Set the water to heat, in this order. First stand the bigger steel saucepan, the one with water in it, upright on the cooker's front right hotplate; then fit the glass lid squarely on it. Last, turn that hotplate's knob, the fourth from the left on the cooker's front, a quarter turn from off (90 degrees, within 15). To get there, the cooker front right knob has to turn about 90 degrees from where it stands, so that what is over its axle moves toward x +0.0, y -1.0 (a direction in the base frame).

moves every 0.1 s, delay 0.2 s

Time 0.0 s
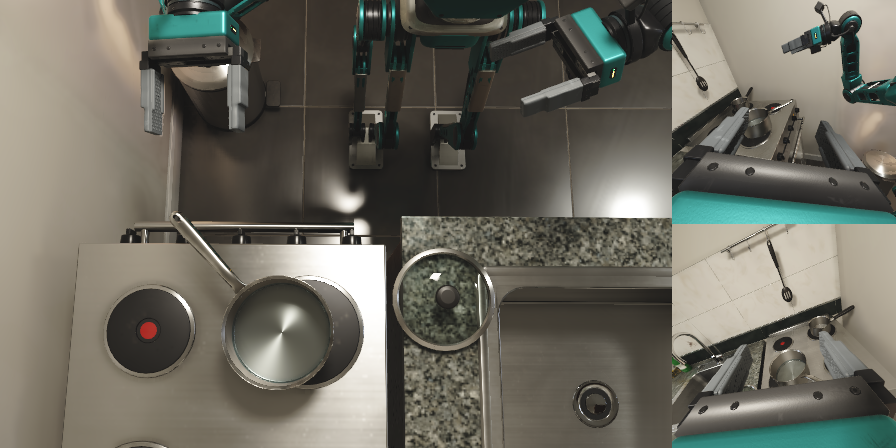C579 R460670311501518402402518503094e442730381 L557683334406514469476536590094e668719353

hold
R500503498501499501500
R501507496502498503500
R501513492504495506500
R501520488506493509500
R501525486508492511500
R502526485509491512500
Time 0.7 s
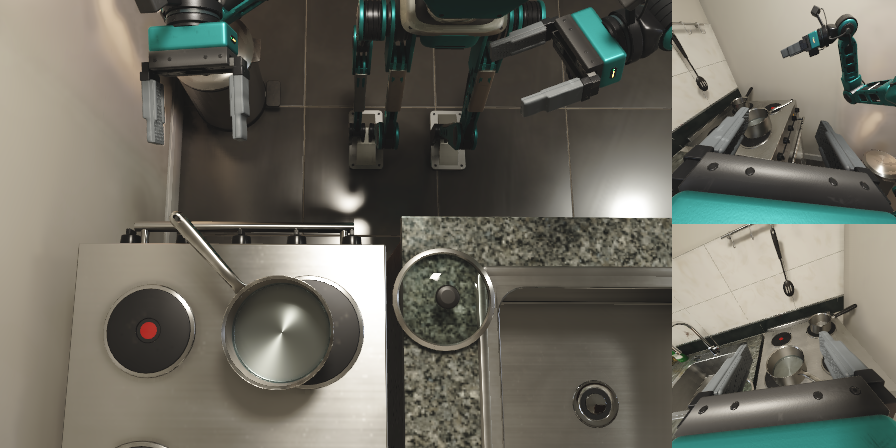C579 R461676308506524403400509497094e442731382 L557683334406514469476537590094e668719353

R502526485509491512500
R501527485508491512500
R501528485509491512500
R501528485509491512500
R501527485508490511500
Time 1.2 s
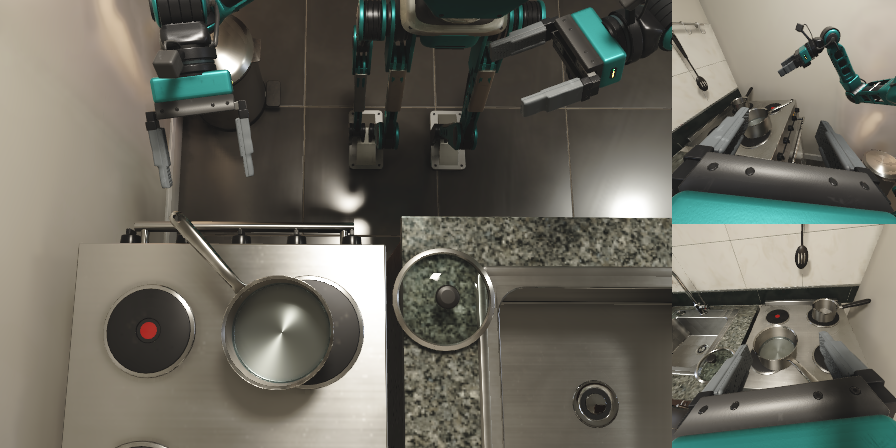C579 R461691299514543411403488479094e440730385 L557683334406514469476537590094e668719353

R500527485509490512500e498493496
R500526485509491512500
R500526486508491512500
R500528486508491512500
R500529485509491512466
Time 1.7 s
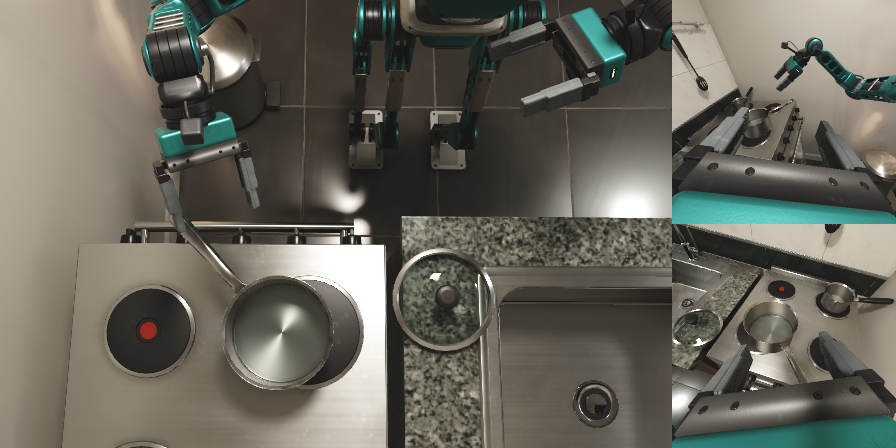C579 R462706291518560422414472458094e439725383 L557683334406514469475537590094e668719353

R500531484509491512500
R500534484508491512500
R500535484508491511500
R499533484508491511500
R499527487507493509500
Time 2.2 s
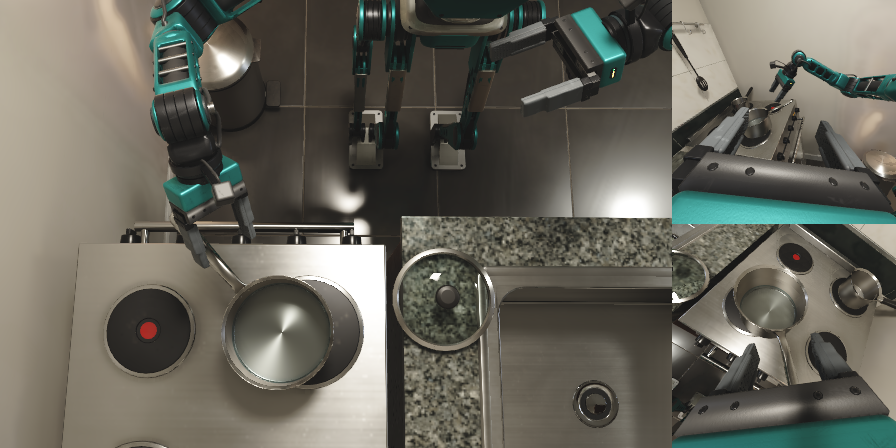C579 R462724282515576437431462439063e441724376 L557683334406514469475537590094e668719353

R499519492504496506500
R500510496502498504500
R500504498
hold
hold
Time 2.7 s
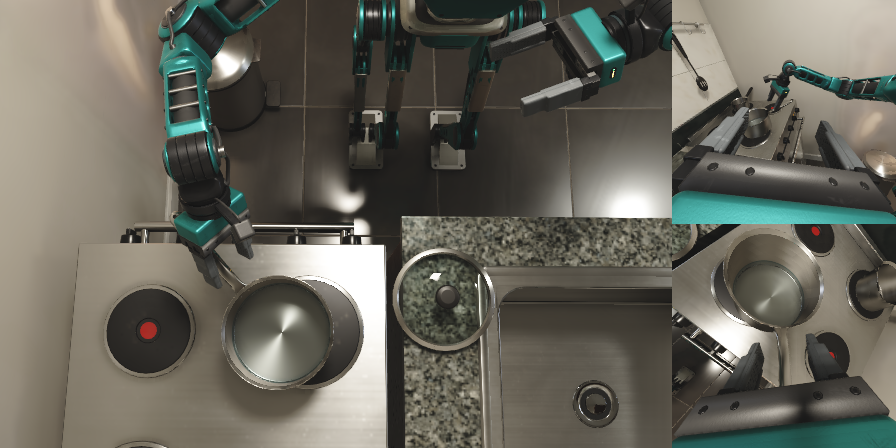C579 R461733277511582444440460431060e444724372 L557683334406514469476537590094e668719353

hold
R500504499501501501500
R499510496503502503500
R499518492505504505500
R498524490506505507500e512507486
R498527489506505507500
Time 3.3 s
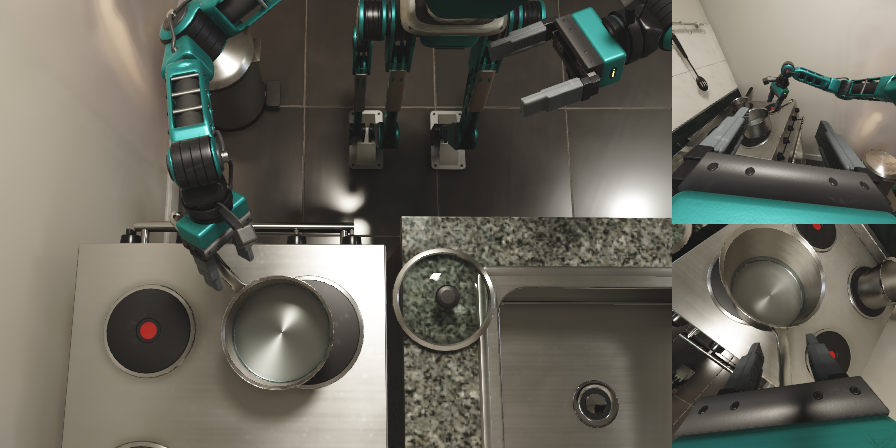C579 R461736276507584446440460431060e446725369 L557683334406514469476537590094e668719353

R498527488505505506485
R497526488503504505500
R498523489502502502500
R499518490
R498514492
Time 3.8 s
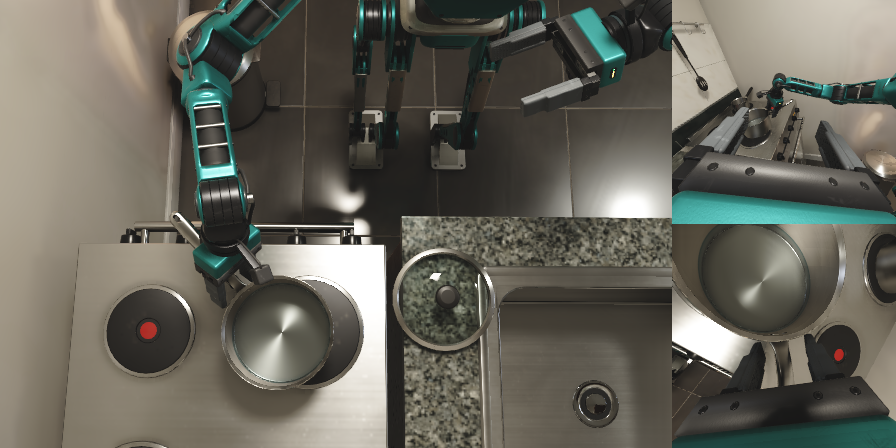C579 R460752269493589454438460432045e452728363 L557683334406514469476537590094e668719353

R499510495
R500506497
hold
hold
R501499499499500500460
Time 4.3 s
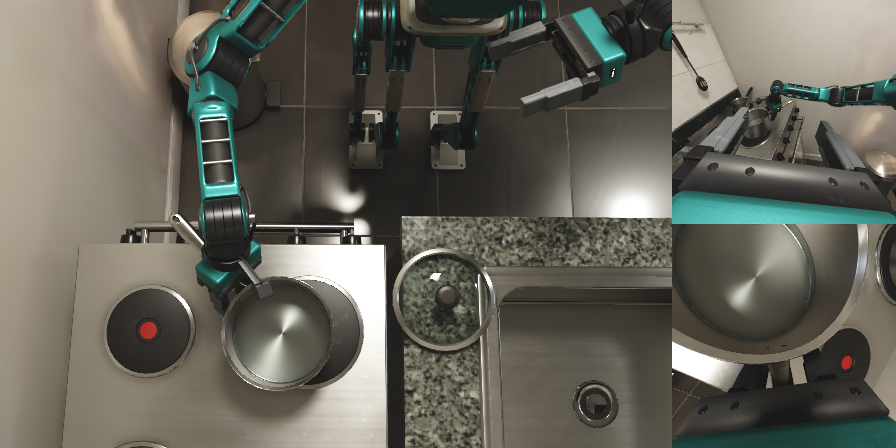C579 R459757267493589455438461432045e453729362 L557683334406514469476537590094e668719353

R501499499500500500460
R501500499500500500460
R501499499499500500460
hold
hold
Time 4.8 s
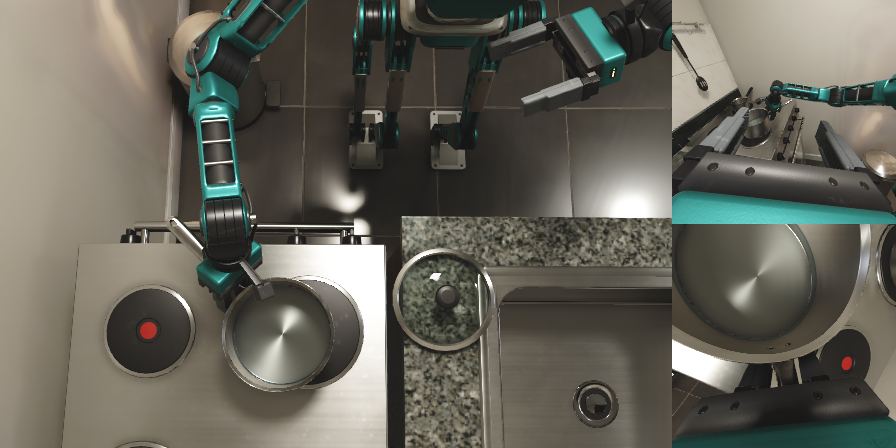C579 R459757267493589454438460432027e453729361 L557683334406514469476537590094e668719353

R499500500
hold
hold
R499498500
R499496500
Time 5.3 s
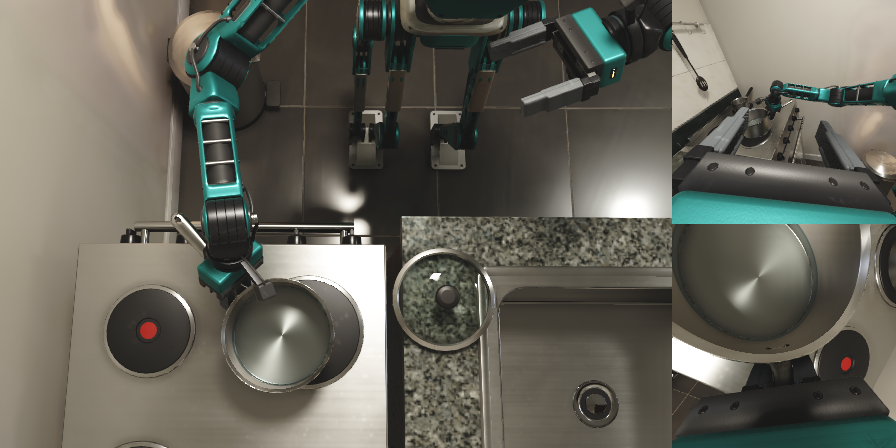C579 R460757267493589454439460432024e453729361 L557683334406514469476536590094e668719353

R499491500
R500485500499501498500
R501481499
R503480499496500497500
R502482500496500496500
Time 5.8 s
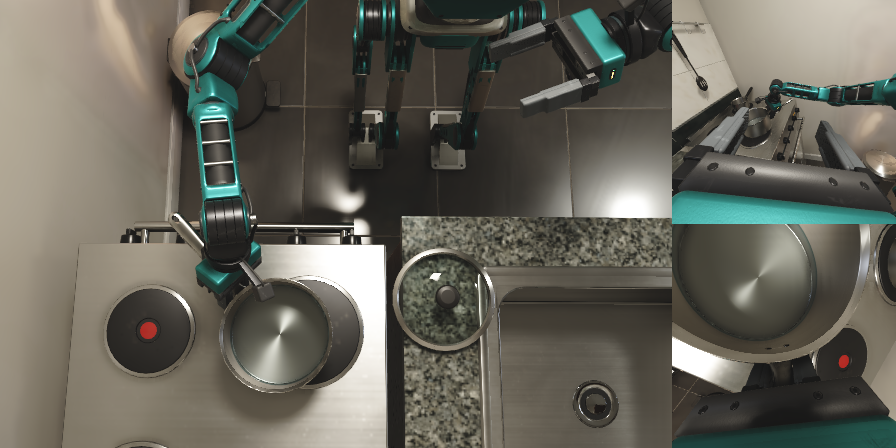C579 R459754267492590456439461431024e453727360 L557683334406515469476536590094e668719353

R501487500
R500492500497500498500
hold
R501496500497500497500
hold
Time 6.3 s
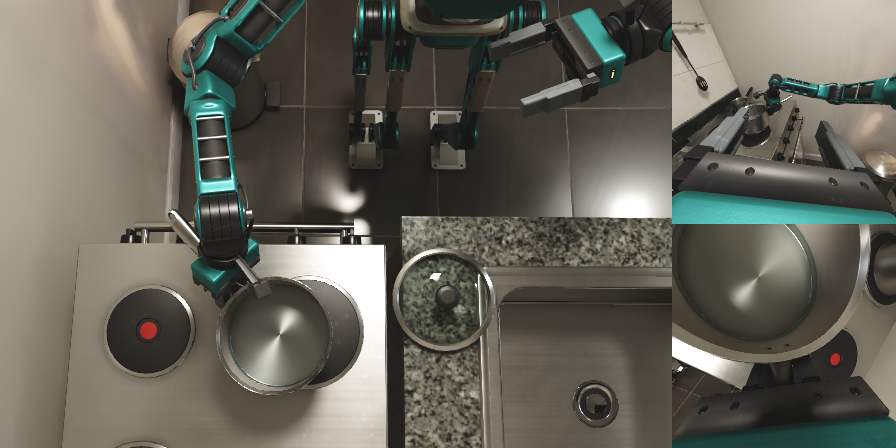C579 R459749267493589454438460432024e453726360 L557683334406514469476536590094e668719353

R501496500497500497500
hold
R500496501
R497496502
R491497502498501497500
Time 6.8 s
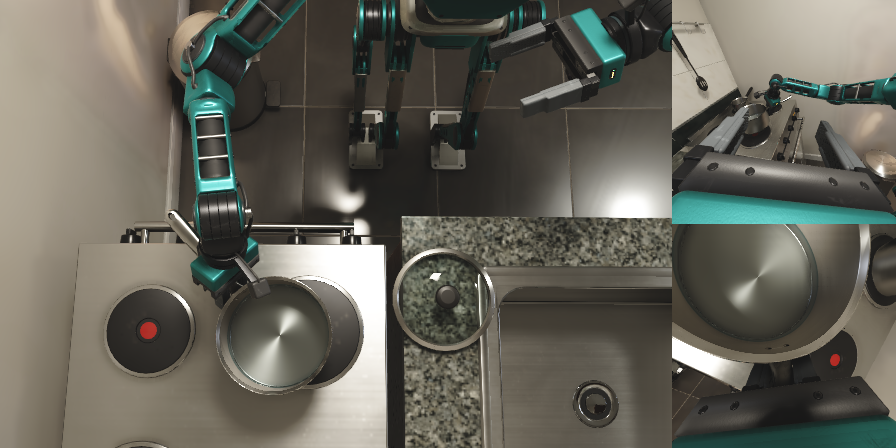C579 R459749266494588453438460433024e452726361 L557683334406514469476536590094e668719353

R484497502498503497500
R476497503498504498500
R468497504497504498500
R462497505497505498500
R458497506498506498500
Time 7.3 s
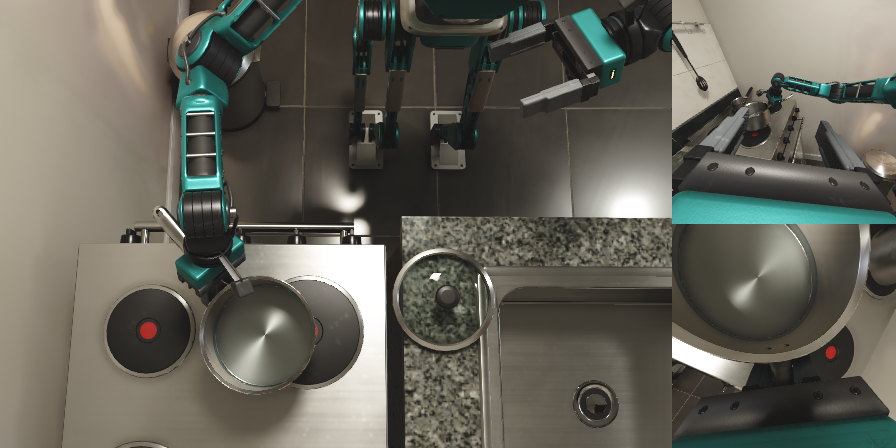C579 R450749268493588454435461435024e450725363 L557683334406514469476536590094e668719353

R457497505498506498500e495495501
R456497506498505498500
R457498506497505498500
R458497505497506499500
R462499505497506499500
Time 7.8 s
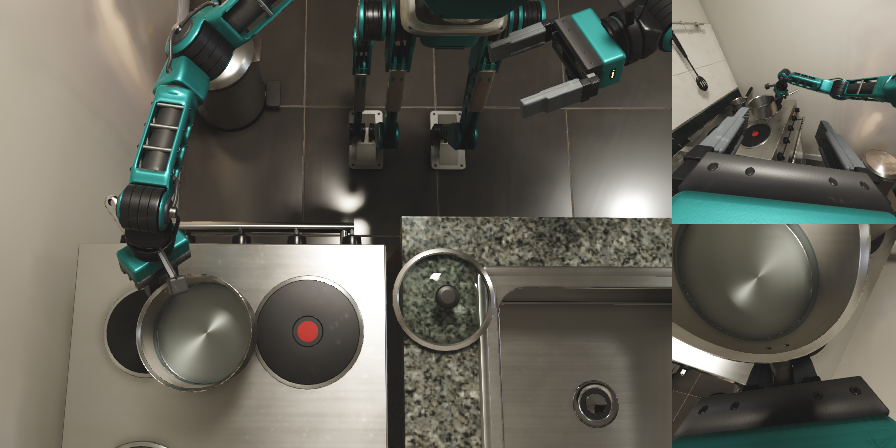C579 R423750271488588455428461443024e447721365 L557683334406515469476536590094e668719353

R469501504498504498500
R475504504498503498500
R484505502497502499500
R491506501
R497506500
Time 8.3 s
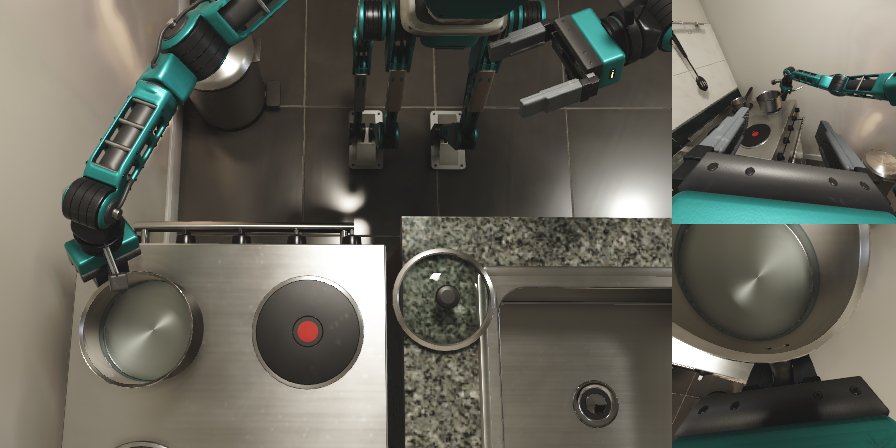C579 R406754273484588456424461449024e447717363 L557683334406515469476536590094e668719353

R500504500
R502501499
R502499500
hold
hold
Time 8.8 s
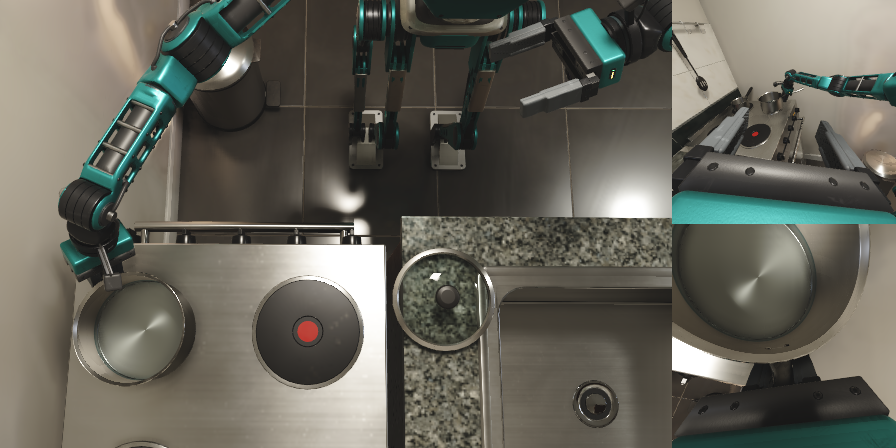C579 R405757273484588455424460449024e447718363 L557683334406514469476536590094e668719353

R501501500501500500526
hold
hold
hold
hold
